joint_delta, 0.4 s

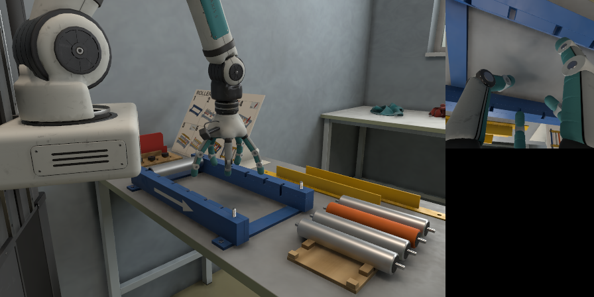R joints -31 22 133 11 22 -58, 386 215 111, 2 9 -100, 20 98 9, 72, tips 0 -26 146, 86 -28 146, 31 43 147, -31 43 147, -86 -28 146. Torso joints 732. Base. Camera 167 -577 378, 25 93 -26, 97 -26 -2

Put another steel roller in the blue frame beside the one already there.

R656507513555471439501i500500500m500500500r500500500l500500500
